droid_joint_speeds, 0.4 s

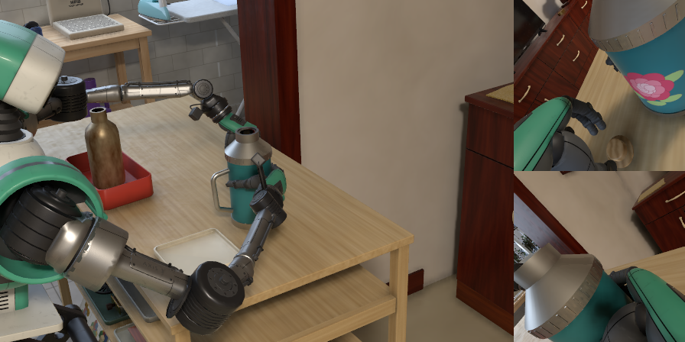R joints 59 22 -61 78 106 -19 27, 602 116 115, -14 97 -21, 99 15 1, 96, tips 15 -10 123, 21 106 124, 4 101 127, -12 101 122, -28 99 105. L joints 94 47 -89 65 109 -53 -36, 660 249 78, 0 -1 -100, -69 73 -1, 42, tips 15 -18 125, 23 -75 125, 6 -76 125, -10 -40 66, -22 -40 59. Torso joints 206. Base. Camera -106 -1211 834, 43 79 -42, 86 -50 -6

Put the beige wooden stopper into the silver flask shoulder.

[0.00, 0.00, 0.00, -0.01, 0.00, 0.00, -0.01, 0.13, 0.000, 0.000, 0.000, 0.000, 0.000, 0.000, 0.000, 0.000, 0.000, 0.000, 0.000, 0.000, 0.000, 0.000, 0.000, -0.09, -0.01, -0.10, -0.02, 0.07, 0.16, -0.09, 0.78, 0.001, -0.032, 0.001, 0.000, 0.028, 0.000, 0.000, 0.030, -0.001, 0.000, 0.000, 0.000, 0.000, 0.000, 0.000, 0.001, 0.000, 0.000, 0.000]
